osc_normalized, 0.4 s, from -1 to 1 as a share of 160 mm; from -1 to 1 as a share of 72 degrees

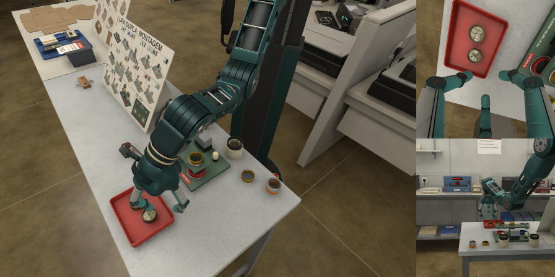R 599 -110 89, 1 0 -100, -74 67 -1, 56, tips 0 -36 152, 32 18 152, -31 18 152. Base. Camera 818 76 588, -65 -23 -73, -35 94 1

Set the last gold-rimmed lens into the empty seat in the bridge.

[-0.215, 0.502, 0.006, -0.002, 0.001, -0.208, 0.24, 0.000, 0.000, 0.000, 0.000, 0.000, 0.000, 0.000, 0.000, 0.000, 0.000, 0.000, 0.000]
